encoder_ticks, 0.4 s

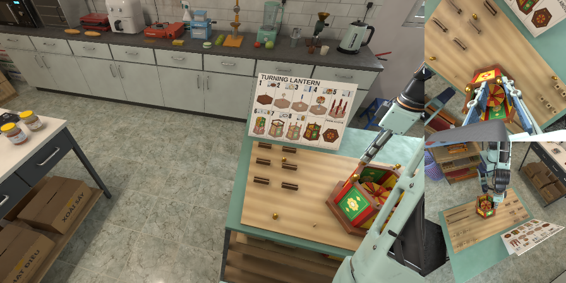R joints 20 34 -5 83 4 63 -86, 543 -220 232, 1 1 -100, 87 -50 0, 36. Torso joints 402. Base. Camera -1 154 720, 68 17 -71, 25 -97 0
2273,2431,1987,2990,2092,2769,1071,36,402,0,0,2048

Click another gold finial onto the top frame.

2212,2320,1997,3192,2080,2678,1137,39,401,0,0,2048
